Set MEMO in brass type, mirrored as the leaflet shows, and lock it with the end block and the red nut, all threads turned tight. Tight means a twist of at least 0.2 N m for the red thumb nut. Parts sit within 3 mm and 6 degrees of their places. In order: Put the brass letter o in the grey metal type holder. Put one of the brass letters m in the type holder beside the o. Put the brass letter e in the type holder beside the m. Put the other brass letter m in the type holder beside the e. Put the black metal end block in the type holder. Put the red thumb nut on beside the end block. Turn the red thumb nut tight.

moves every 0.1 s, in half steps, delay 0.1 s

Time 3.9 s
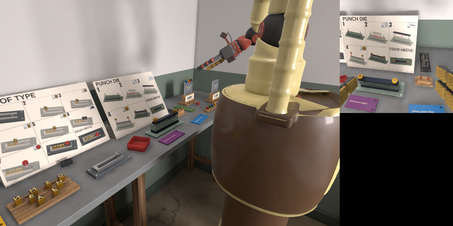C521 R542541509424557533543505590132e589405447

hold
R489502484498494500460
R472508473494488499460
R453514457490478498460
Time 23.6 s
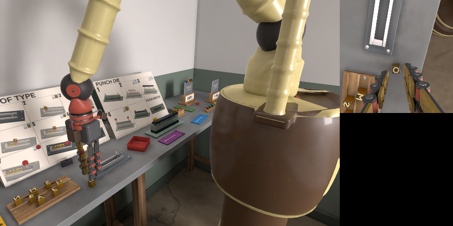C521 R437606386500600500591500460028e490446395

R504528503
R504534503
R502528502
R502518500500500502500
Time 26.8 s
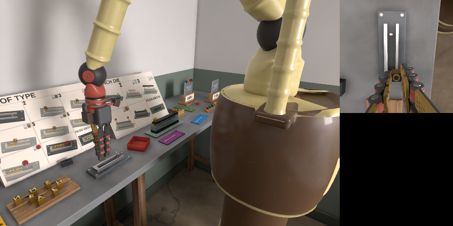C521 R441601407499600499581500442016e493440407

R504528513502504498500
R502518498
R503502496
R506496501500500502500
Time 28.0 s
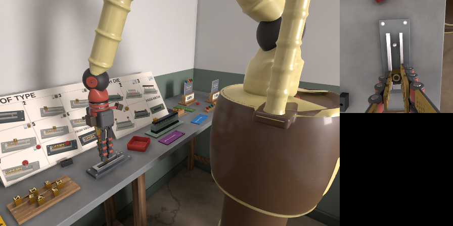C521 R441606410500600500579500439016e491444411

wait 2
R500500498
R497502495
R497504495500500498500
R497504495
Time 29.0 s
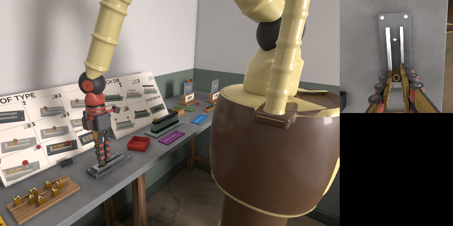C521 R439609408501600500579499439016e489447409

R497504493
R497502493
R499504494
R499504494
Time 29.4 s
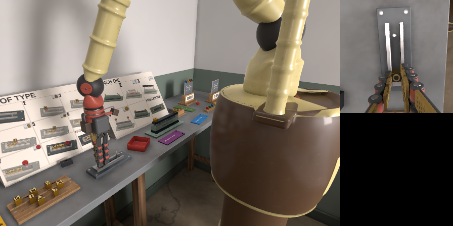C521 R438611407501600500579499439016e488449408

R499502496
R498500498
R500500498
hold
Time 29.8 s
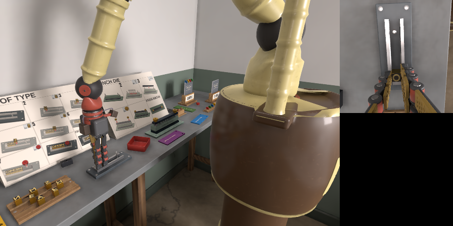C521 R437612406501600500579499439016e487450408

R502500498
hold
hold
R502496500
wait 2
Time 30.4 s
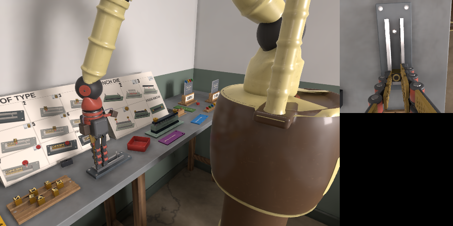C521 R437612406501600500579499439016e487450408

hold
R504496501
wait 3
R502496500500500500512
hold
R502498498
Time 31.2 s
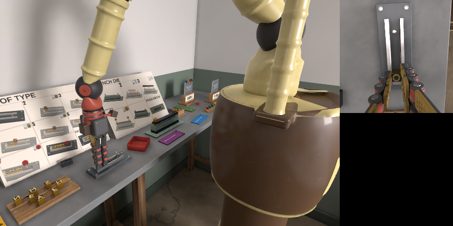C521 R437612406501600500579499439016e487450408

hold
hold
hold
hold
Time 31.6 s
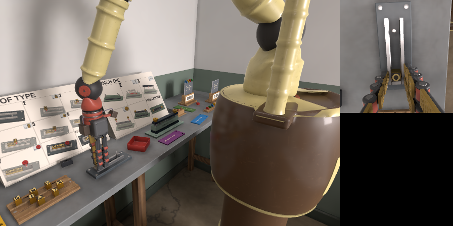C521 R437612406501600500579499439028e487450407

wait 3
R504496501
hold
hold
R504478501
R500458498
R486446485
R469450466
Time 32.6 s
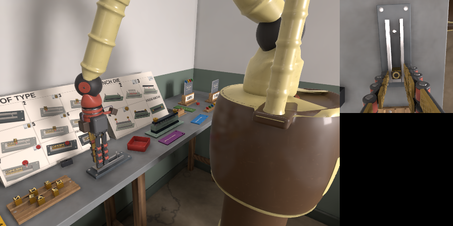C521 R437607406501600500579500439028e490445407

R444472439
R427500420500500500500
R421512417
R430510427
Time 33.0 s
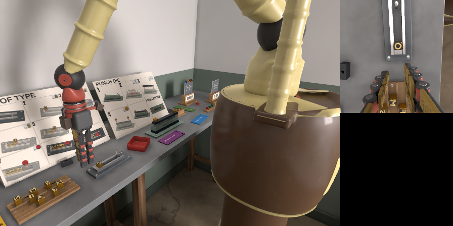C521 R423603392501600501579500439028e486452398

R450502449
R471498469497500504500
R490496486
R501496496
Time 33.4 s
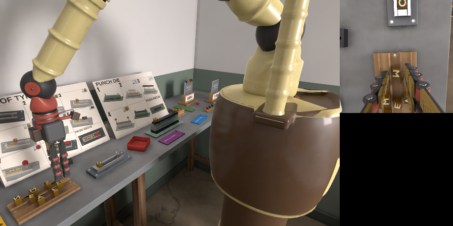C521 R413605382501600500579500439028e484457394

hold
hold
R503502482
R504510464
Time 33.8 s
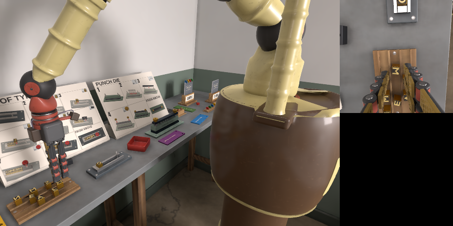C521 R413605381500600500579500439028e484457393

R507520461
R507526471
R505530485
R505528497
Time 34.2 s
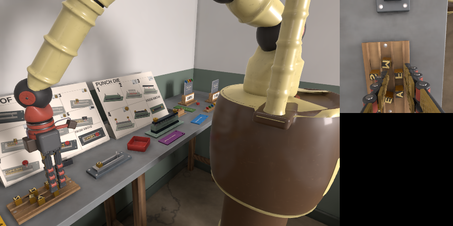C521 R413610374500600500579500439028e482462389

R510518510
R513502517
R519494520
R517492517
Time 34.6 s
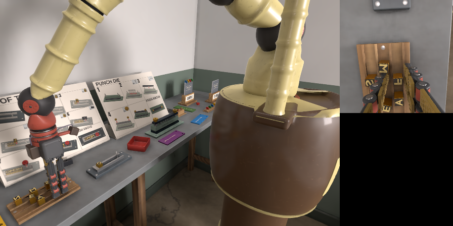C521 R414614375500600500579500439028e482464389

R509480508
R502470502
R496460511
R495460528
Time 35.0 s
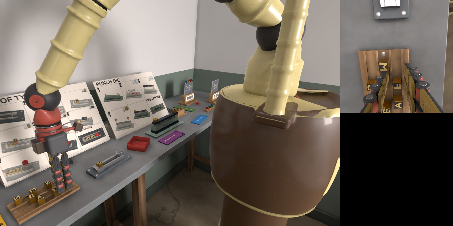C521 R416610377500600500579500439028e484458391

R496470536
R496482532
R499492518
hold
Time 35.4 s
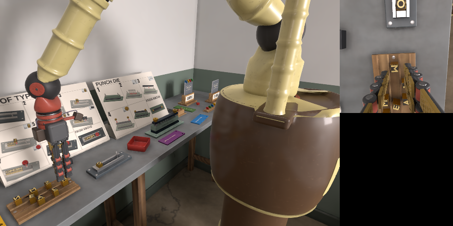C521 R415605384500600499579500439028e484456395

hold
hold
R506510501
R506524501
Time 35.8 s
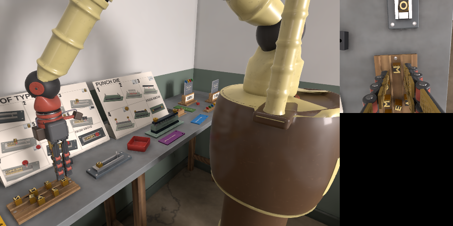C521 R414605384500600500579500439028e484457395

R506530501
R502524498
R502516498
R504508501
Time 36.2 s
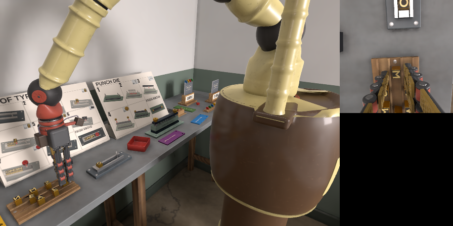C521 R415611384500600500579500439028e482461395

hold
R504496501500498500500
hold
R502496500500500500482
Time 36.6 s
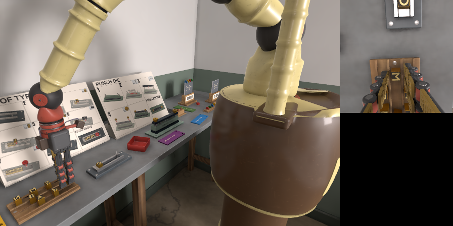C521 R415613384500600500580500439028e482462395

hold
hold
hold
hold
hold
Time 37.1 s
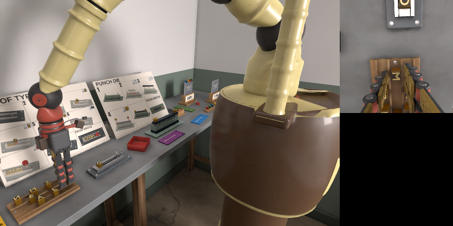C521 R415613384500600500579500439024e482462395

hold
hold
hold
hold
R504476501500500502490
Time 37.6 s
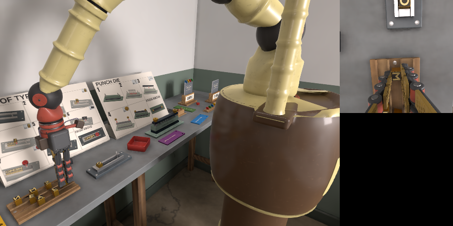C521 R415613384500600500579500439016e482462395

R504456501500504500500
R509438506500520500500
R516438513500542498500
R523456522498568498500
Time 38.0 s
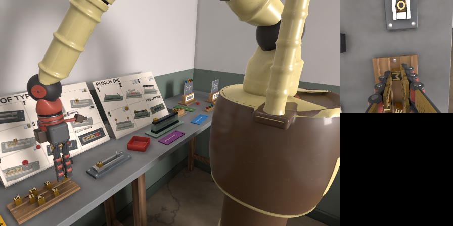C521 R416604385500600500572500431016e486453396

R530480528499590496500
R531494530499598496500
R529496531499600496500
R529494531499600496500
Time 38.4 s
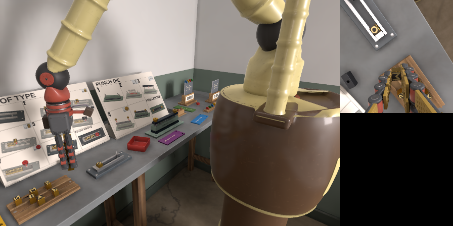C521 R421600391501600499515499401016e488449400

R533496530501600496500
R531494530501600496500
R531494530501600494500
R531494530501600494500
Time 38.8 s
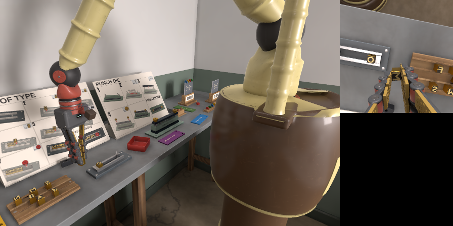C521 R427600397503600497443499418016e489446404

R531496530503600494500
R531496530503600494500
R531496530503600494500
R531496532503600494500
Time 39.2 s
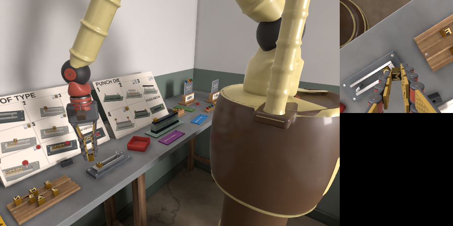C521 R434600404505600496402504480016e491443409

R531498530503598492500
R530508528503592492500
R524520525503580494500
R516530513503548496500
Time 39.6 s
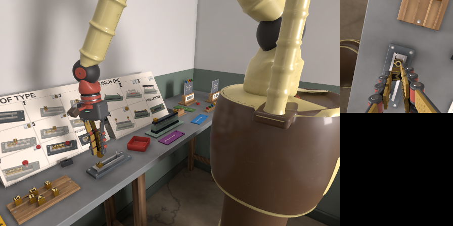C521 R439601410507600495413509548016e491444413

R507532505502518498500
R504520501502504500500
hold
hold
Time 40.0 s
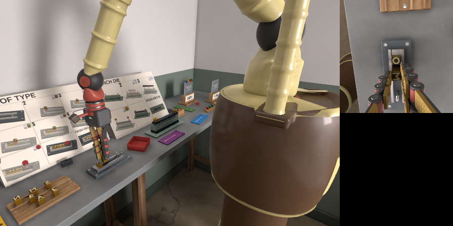C521 R440607411508600495421509561016e489447413

hold
R502496500
R498500500
R496504497498500500500
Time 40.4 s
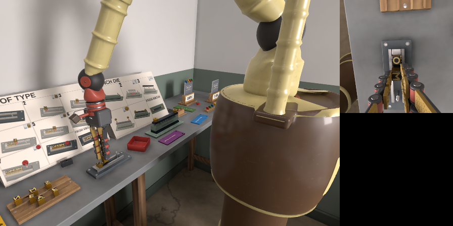C521 R441607411507600495421509561016e489447413

R498506498
R502508498
R504506499502500502500
R504506499503500505500
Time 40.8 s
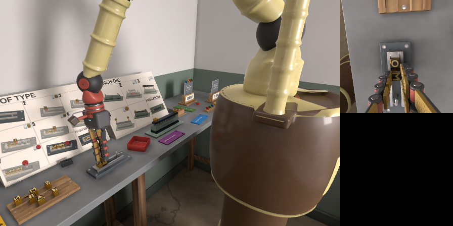C521 R440609411508600494421510561016e488449413

R504504499505500507500
R505502497505500507500
R503500496505500507500
R503500496505500507500
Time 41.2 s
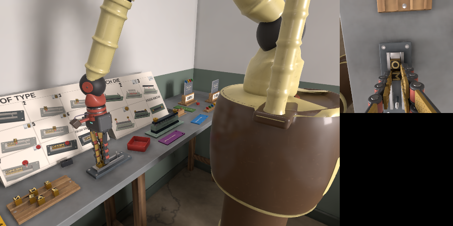C521 R440611410503600498421504561016e489449411

R503500496
hold
R502498500
R502498500
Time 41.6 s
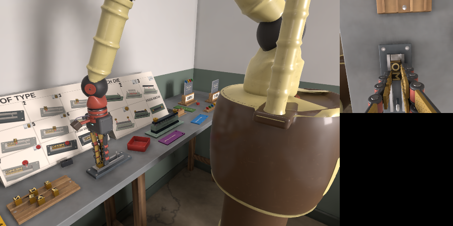C521 R440612410501600500421501561016e489449410

hold
hold
R502498500500500500512
hold
Re490502500
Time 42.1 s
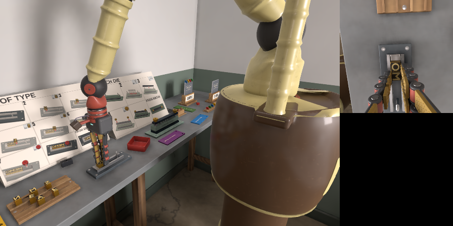C521 R440612410501600500421501561016e489449410

hold
R504496501
hold
hold
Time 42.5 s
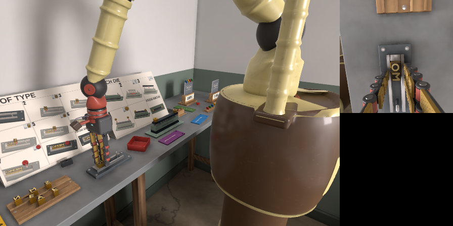C521 R440612410501600500421501561028e488449410

hold
hold
R502478500
R500460498500500502505
R490446486
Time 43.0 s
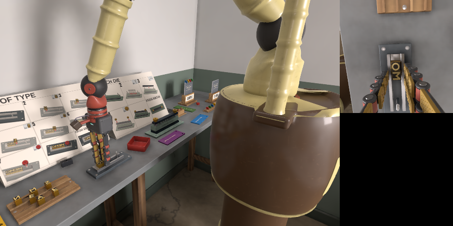C521 R440609410500600500421501561028e490446410

R479446470
R451466443
R431492419
R420508409
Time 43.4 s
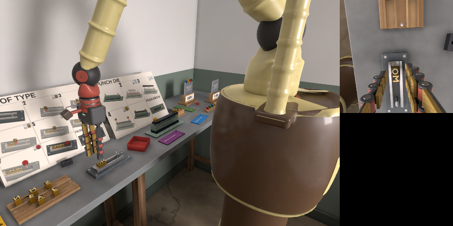C521 R432601401500600500421500561033e489445403

R418506409
R422504411
R426502412
R431502419
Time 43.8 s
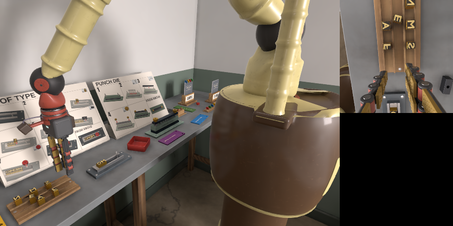C521 R414603381501600500421501561033e484458392

R439500429
R454500447
R471500467
R488498486
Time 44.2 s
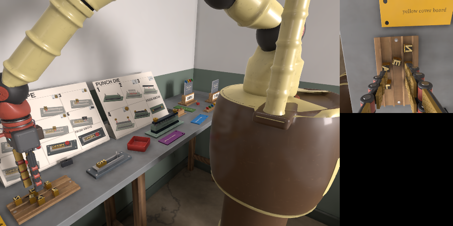C521 R401605367501600500421501561033e480468386

hold
R504494501500500502500
hold
R500498498
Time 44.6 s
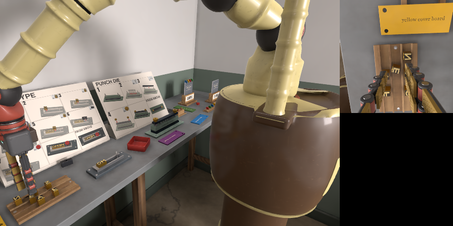C521 R400604366500600500421500561033e480468385

R484502497
R468506496
R468516496
R474526498
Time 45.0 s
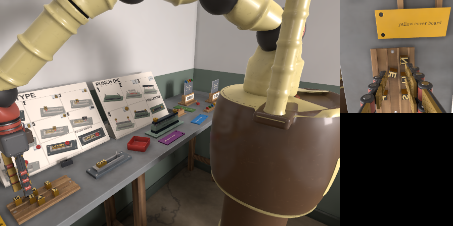C521 R395606365500600500421500561033e478475385

R488530498
R500528502
R510514510
R521502520
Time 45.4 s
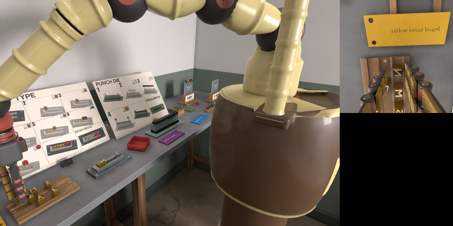C521 R392613365500600500421500561033e477481385

R522494524
R522496526
R520496526
R522496524
